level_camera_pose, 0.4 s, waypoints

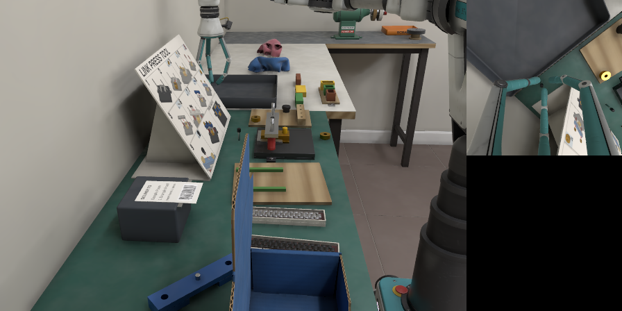R -77 381 1371, 0 100 -1, 26 -1 -96, 21, tips 0 -17 200, 15 9 199, -15 8 199. Base. Camera 480, -1 43 90, 100 2 0
R481595593500600499526499404021t500500500i500500500m500500500 B500500500

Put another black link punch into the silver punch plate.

R473603588500600500525500403022i500501500m499500501
